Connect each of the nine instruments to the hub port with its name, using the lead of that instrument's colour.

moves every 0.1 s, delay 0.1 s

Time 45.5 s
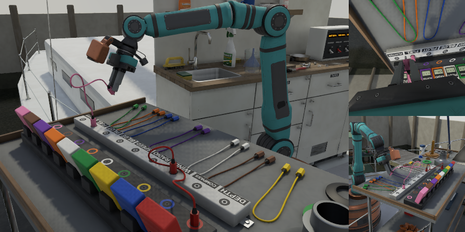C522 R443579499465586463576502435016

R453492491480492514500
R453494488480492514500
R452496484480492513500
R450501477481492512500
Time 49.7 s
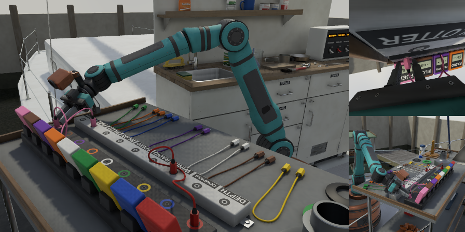C522 R402601477455546423587500450028

R524462539
R527458544
R534462540502500499500
R543471530505501497500
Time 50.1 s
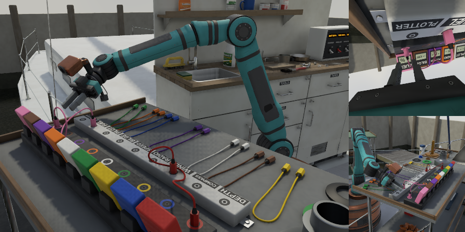C522 R408590488455546423587500450028

R552483516510502494500
R556493504515504491500
R556500498519505488500
R556503496521505487500
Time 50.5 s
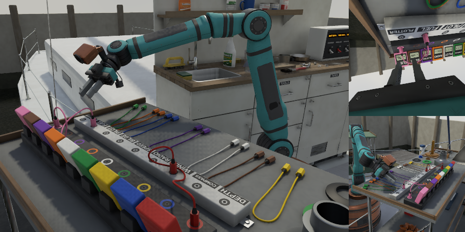C522 R423583495457555428586500448028

R555504496521505486500
R555504495521505486500
R555504494520505486500
R555504494520506485500
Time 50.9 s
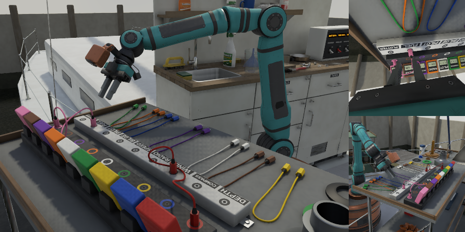C522 R441585494463575446582500443028

R555504495520506485500
R555505495520506485500
R555506495520505485500
R556506494519505484500
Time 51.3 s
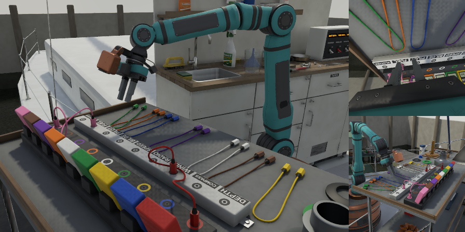C522 R458587492473590466579500438028

R556506494519505483500
R555506494519505483500
R555506494519505483500
R555507493518505483500
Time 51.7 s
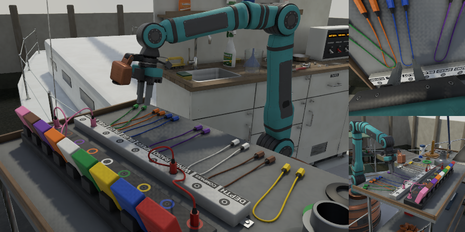C522 R476590490489599488575500434028

R556508493518505482500
R556509493517505482500
R555509493517505481500
R555510493516505481500
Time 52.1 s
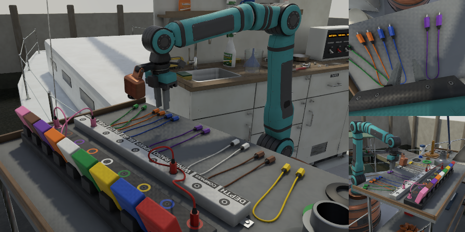C522 R493592488507599508571501429028

R551510493516505482500
R546510494514505483500
R539511495511504486500
R531512497507502490500
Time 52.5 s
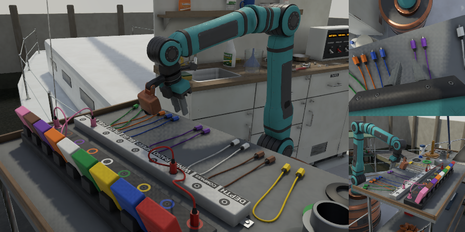C522 R510596485527593525566501425028

R522511498504501494500
R513506499
hold
hold
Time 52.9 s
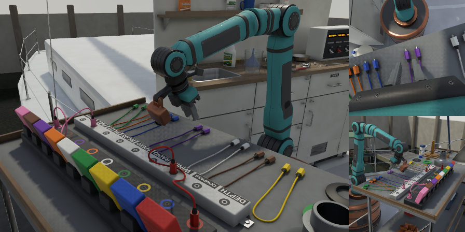C522 R518600485535588531565501424028

hold
R507511505
R512523509
R514530512
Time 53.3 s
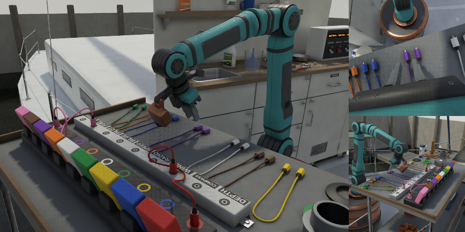C522 R519601485536588531565500424028

R513528511
R510520508
R507513505
R505507503
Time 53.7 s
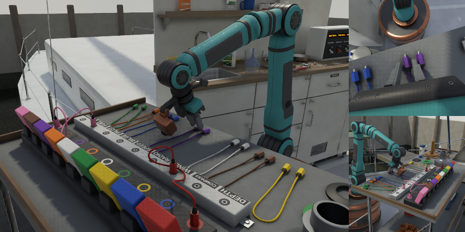C522 R523610488536588531565500424028

hold
hold
hold
R501499500500500500472
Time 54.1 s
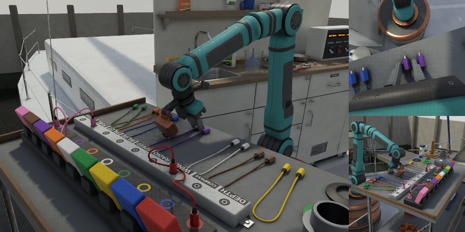C522 R523612489536588531565500424028

hold
R501499501
hold
hold
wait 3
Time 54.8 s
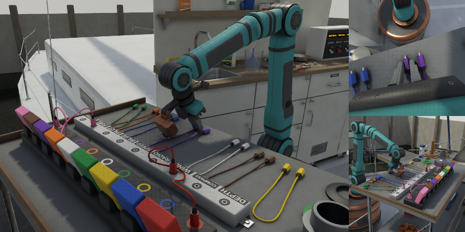C522 R523612489536588530565500424017

R501500501
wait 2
R498490501
R493479502499500501500
R483469503495500505500
R473465504491500510500
R463467505488499515500
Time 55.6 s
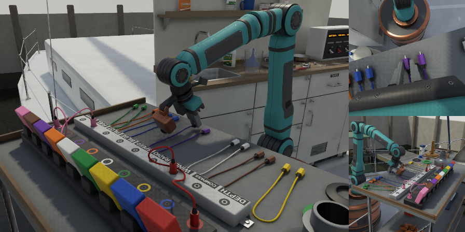C522 R521607489535589529565500424017

R456470506485499518500
R451475506484499519500
R448478506484499519500
R446481506484499520500
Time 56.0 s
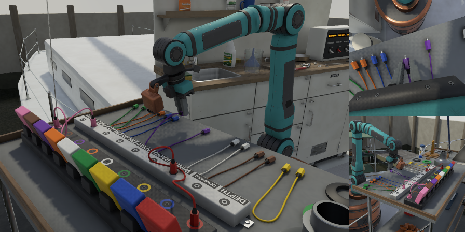C522 R508597491519597515565499424017

R445483506484499520500
R445485507483499520500
R445486506483499520500
R444488506483499520500
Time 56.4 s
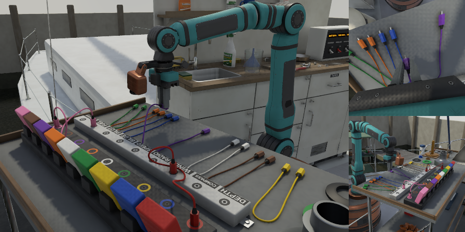C522 R490592493498600497566499425017

R444489506483499520500
R443490506483499520500
R443491505483500520500
R443492504483500520500
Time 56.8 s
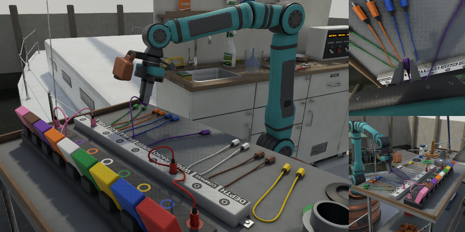C522 R471589494478595479568499426017

R443493504482499519500
R443493503482499519500
R443494503482499519500
R443496502483500520500
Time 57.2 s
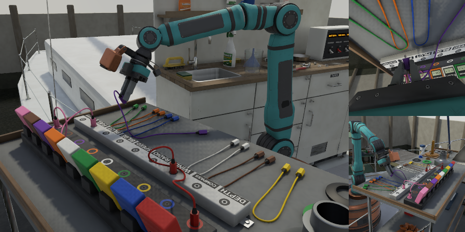C522 R453587495460583461569499427017

R443497501483500520500
R443501498483500519500
R444505496483500518500
R451514494486500514500
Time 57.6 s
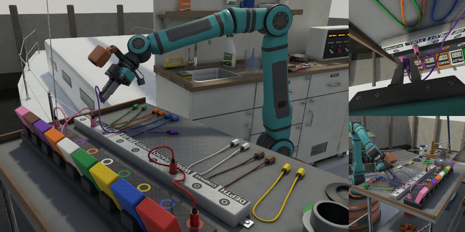C522 R434586495444563446569500428017

R459522493490500511500
R473526493
R485525494
R494516496
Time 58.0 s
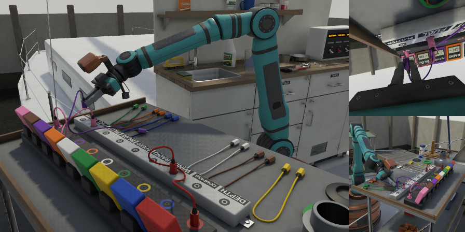C522 R420592493437548439570500428017

hold
R501501499
hold
hold
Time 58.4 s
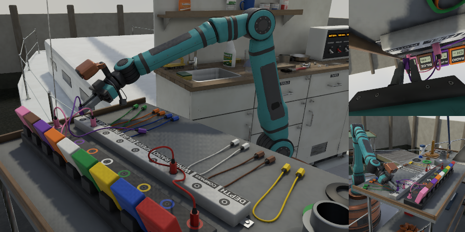C522 R418596492437547439570500428017

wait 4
R502501500
R502505500499500501500
R502508500
R501510500
